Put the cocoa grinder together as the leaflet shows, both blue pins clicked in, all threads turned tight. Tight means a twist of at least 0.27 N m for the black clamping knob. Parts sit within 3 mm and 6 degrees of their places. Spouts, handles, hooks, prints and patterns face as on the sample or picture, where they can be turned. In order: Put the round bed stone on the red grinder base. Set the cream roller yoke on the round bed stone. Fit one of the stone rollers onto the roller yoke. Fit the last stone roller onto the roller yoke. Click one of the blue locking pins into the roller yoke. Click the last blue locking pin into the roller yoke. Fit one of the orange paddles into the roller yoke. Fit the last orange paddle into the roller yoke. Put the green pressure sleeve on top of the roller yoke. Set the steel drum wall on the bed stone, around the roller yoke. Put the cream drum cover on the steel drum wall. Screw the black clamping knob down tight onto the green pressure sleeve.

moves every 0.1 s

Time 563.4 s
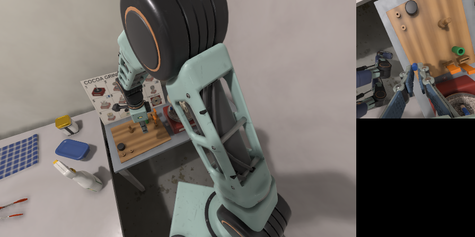C553 R457642342499600500465500594010e497514291

R527460522
R529462524
R532464527
R535470529500499500500
R537476531
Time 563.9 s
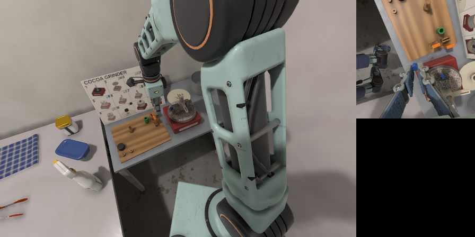C553 R475623356499600500465500594010e510507290

R539484532e511500507
R541490534
R542495535
R543498535
R542500534
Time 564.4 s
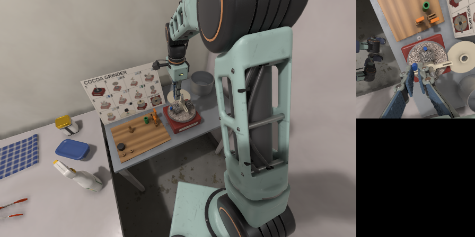C553 R498619374499600499465500594010e517509297

R541501534501499499500
R542504535
R541509533
R534522528
R524534520
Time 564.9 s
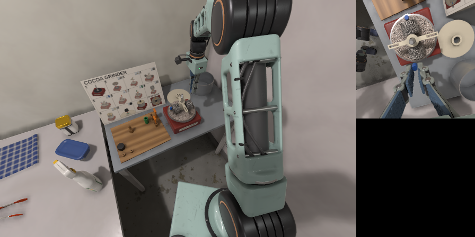C553 R519626391499600499464500593010e524518311

R512542511
R503542503e496516514
R499534500
R499522500
R500511499
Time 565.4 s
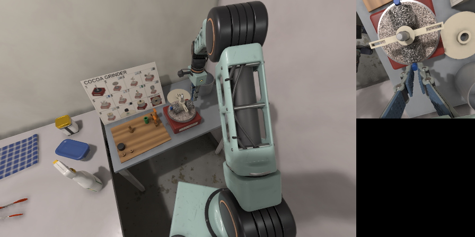C553 R521644393500600500464500593010e524527319

hold
hold
R500500500
R500501500
R500504500
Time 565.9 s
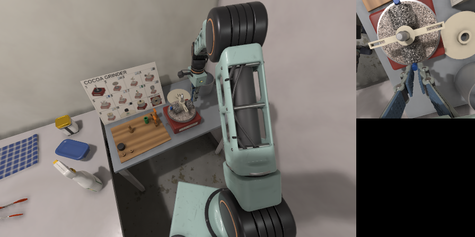C553 R521644393500600500464500593010e524527319

R499507500
R500509500
R500508500
R500505500
hold
hold
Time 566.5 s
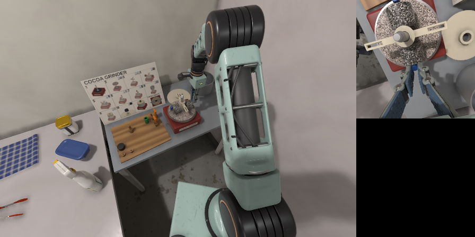C553 R521647393500600500464500593010e524528320

R500505500
R500508500
R500510500
R500511500
R500513500
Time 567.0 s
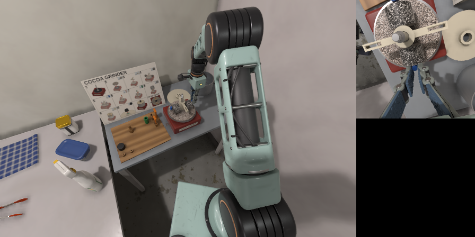C553 R521648394499600500464499593010e524529321

R500514500
R500511499
hold
hold
hold
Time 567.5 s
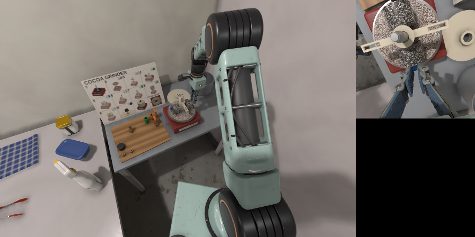C553 R521650394499600501464499593010e524530322

R500507499
R500503499
R500499499
R500495499
hold
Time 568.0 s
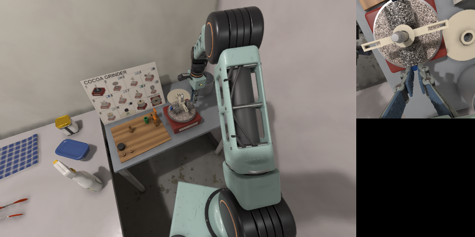C553 R521649393500600500464500593010e524529320

R500497501
hold
hold
R500498500500500501520
hold
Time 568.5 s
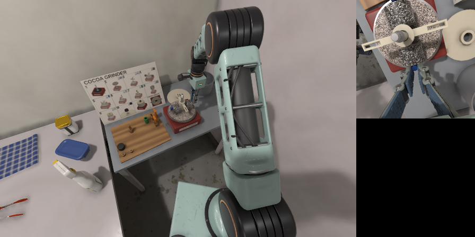C553 R521649393500600500464500593010e524529320

R500498499500500500500
hold
hold
R500500500
R500499500
R500492500
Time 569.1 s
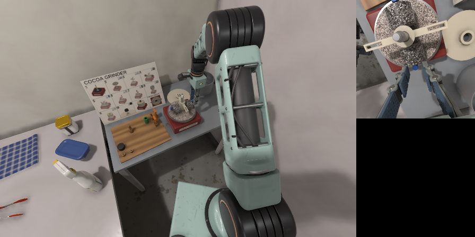C553 R521648393499600500464500593031e524529320

R499482500500501500500
R494470498500507500500
R487461495500513500500
R483459494500517500500
R482462494500518500500e486486483
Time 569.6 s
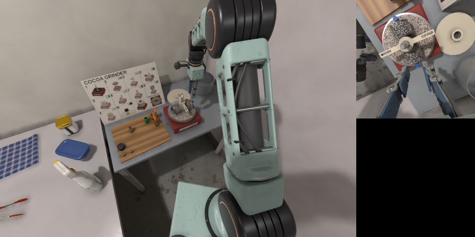C553 R517633392499600501477499597031e522521313

R479467493500519500500
R475471492499519500500
R472478490499519500500
R468485489500519500500
R465494487500518500500
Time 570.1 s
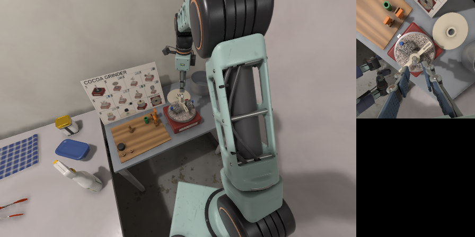C553 R503617387499600500513500599031e514516305

R464501488500519500500
R465510488499519500500
R466517488499519500500
R469523489500519501500
R471527490500519501500
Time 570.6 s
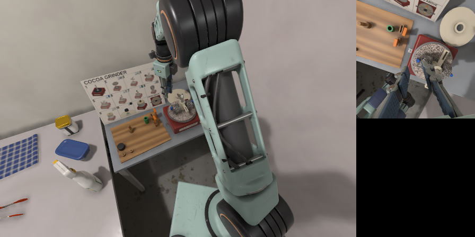C553 R483623380499600500551500586031e504517302

R474530491500519500500
R475532492500519500500e477514501
R476534492500519500500
R476535491500519500500
R477536492500518500500
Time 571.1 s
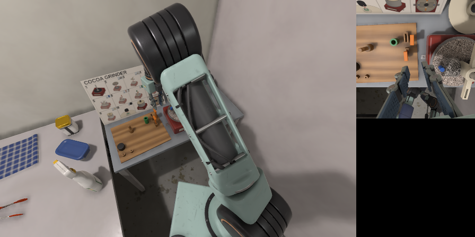C553 R469641375500600500578500562031e492526303

R478535492501517501500
R485529495501512501500
R494521497500505500500
R499511500
R499503500500500501500
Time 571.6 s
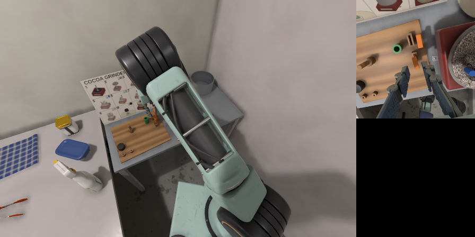C553 R462655373500600500588500547031e485533305

hold
hold
R500504501
R500509501
R501515501
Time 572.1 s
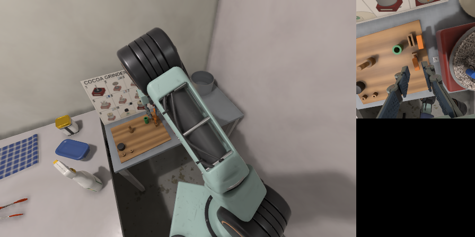C553 R462657373499600500588501547031e485534306

R500518500
R500516501
R500511500
R500505500
hold
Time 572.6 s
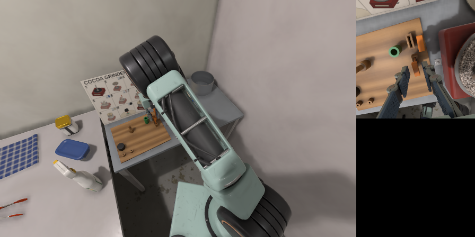C553 R462664373499600500588501547031e484538308

hold
R500500500500500500469
hold
hold
hold
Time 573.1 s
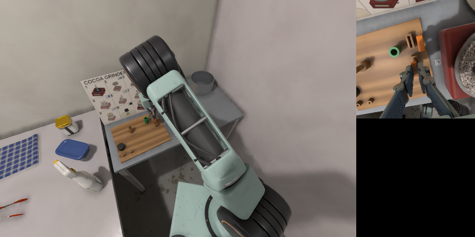C553 R462664373499600500588501547012e484538309

hold
hold
R500499500
R500493500
R500484500e500491493
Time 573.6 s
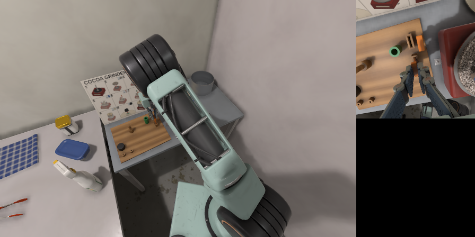C553 R462662373499600500588501547011e485537308

R500475500e501487490
R502469500
R512462500500501500500
R523456500500502500500
R530455500500503500500
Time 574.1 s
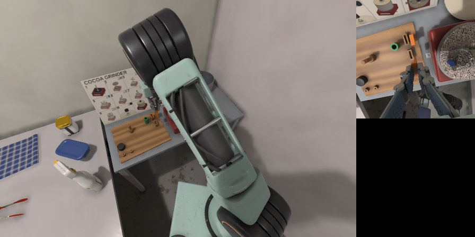C553 R469641373498600501589501545011e489526302

R533458500499503499500
R537462500499503499500
R541466500499504500500
R547472500499504500500e520483491
R550479501500503499500
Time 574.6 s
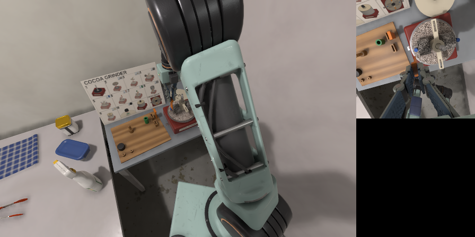C553 R492623373498600500592501539011e502514296

R550485500500503499500
R548491500500503499500
R531502500
R512512501
R502511500
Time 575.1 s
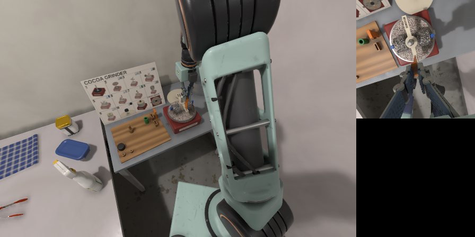C553 R508623373499600501593500537011e510510295

R500504500
hold
hold
R500503500500499500500
R501506500
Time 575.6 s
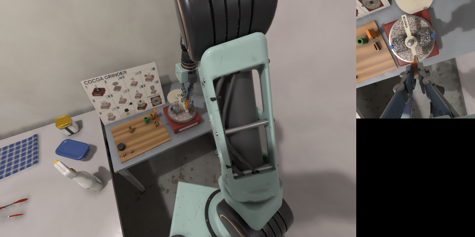C553 R509624373500600501593500538011e509511296

R502508501500499500500
R501508501
hold
hold
R500502501
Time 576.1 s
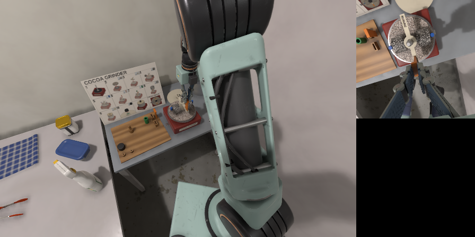C553 R509626373500600501592500538011e509511297

R500498501
R500492500
R500493500
R500496500
hold
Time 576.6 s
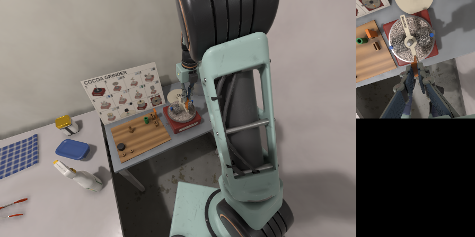C553 R509623373500600501592500538011e510511296

hold
hold
R501503500500499500500
R501506500500497500500
R501507501
R500506501
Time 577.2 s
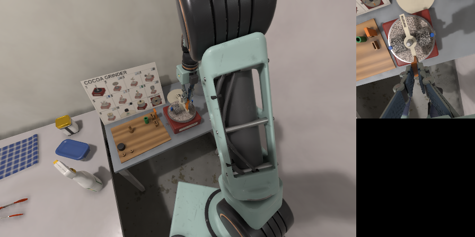C553 R509625374499600501591500540011e510511297

R500505500
hold
hold
hold
R500504500
R500510500500499500500
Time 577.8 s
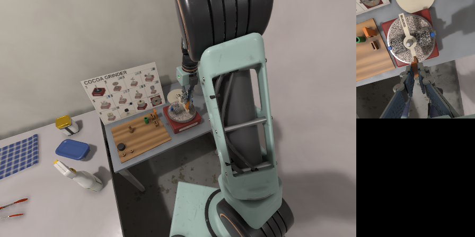C553 R509628373500600501591500541011e509512298

R501518501500498500500
R501522501501498500500
R501523501500498500500
R501521501500498500500
R500517500
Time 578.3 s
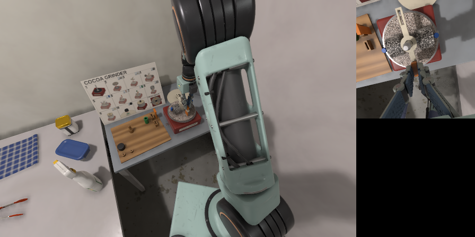C553 R510639374500600501590500544011e508516302

R500510500e495505503
R500505500
hold
hold
R500501500500500499520
hold
